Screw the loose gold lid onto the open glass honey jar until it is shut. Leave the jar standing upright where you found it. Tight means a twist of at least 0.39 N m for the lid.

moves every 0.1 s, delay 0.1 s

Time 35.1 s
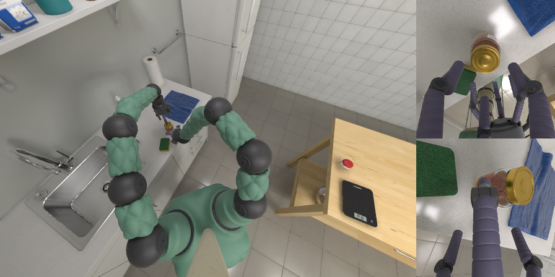C562 R439715375456571555455429555086e508598324 L427692389500600500562500579066e427601307

L500485499
R503496496
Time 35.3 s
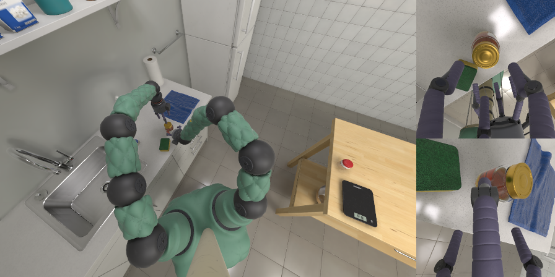C562 R440713373456571555455429555086e510596323 L427689389500600499562500579066e427599306

hold
hold
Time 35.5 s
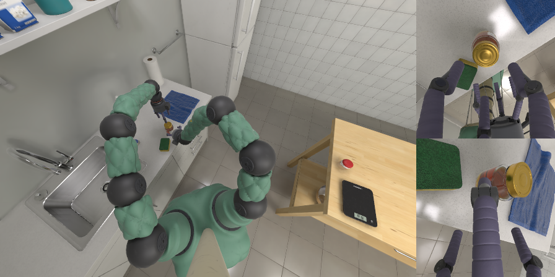C562 R441713372456571555455429555086e511595322 L427688389500600499562500578066e427598306

hold
hold
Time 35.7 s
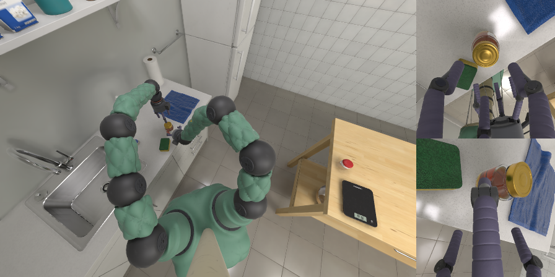C562 R441713372456571555455429555086e511595322 L427688389500600499562500578066e427598306

hold
hold
